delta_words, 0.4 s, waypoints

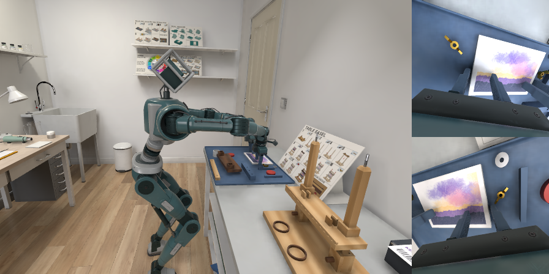R 345 484 1193, 5 97 25, 13 24 -96, 46. L 340 485 1353, 11 97 -23, 9 -24 -97, 46. Base. Camera 514, 1 28 96, 100 -3 0

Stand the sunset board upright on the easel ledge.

R left 1 away 8 L right 1 up 1 near 9
